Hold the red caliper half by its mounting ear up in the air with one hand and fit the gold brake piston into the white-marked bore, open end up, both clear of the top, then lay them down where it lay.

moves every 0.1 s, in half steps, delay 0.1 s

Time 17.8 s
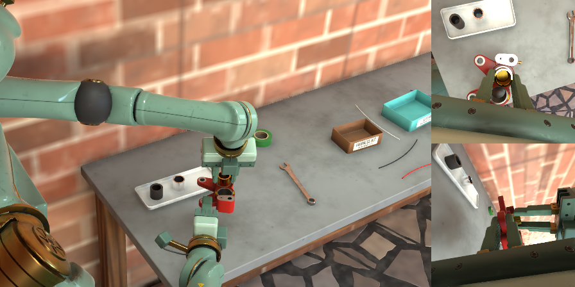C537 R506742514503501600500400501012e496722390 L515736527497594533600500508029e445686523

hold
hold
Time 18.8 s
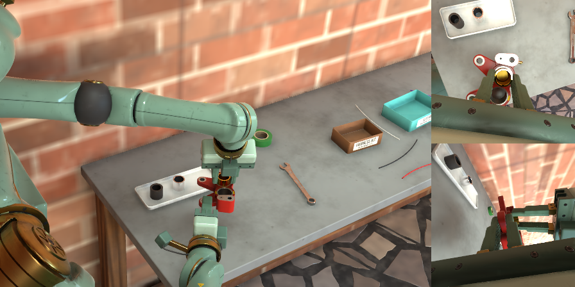C537 R506742514503501600500400500012e496722390 L515737527497594533600500508035e445686523

hold
hold
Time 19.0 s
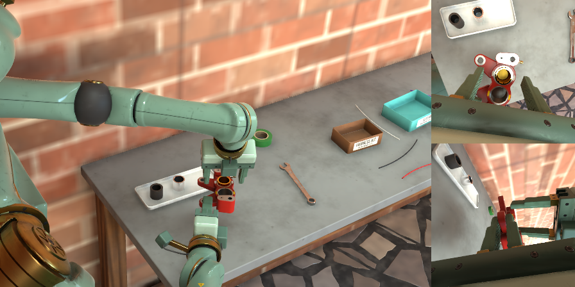C537 R507742514503501600501400501012e497722390 L515737527497594533600500508066e445686523

L498498496490500499500
L497498488476502497500
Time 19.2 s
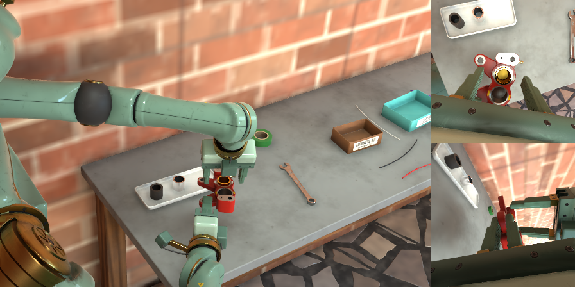C537 R506742514503501600501400501012e496722390 L515737527497594533600500508066e445686523

L494498483464502498500
L492498481460502497500
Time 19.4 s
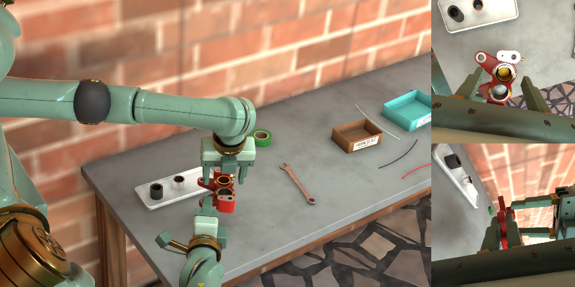C537 R506742514503501600501400501012e496722390 L515737525498597522600500507066e444687525

L496508483466502498500
L499526488478500497500
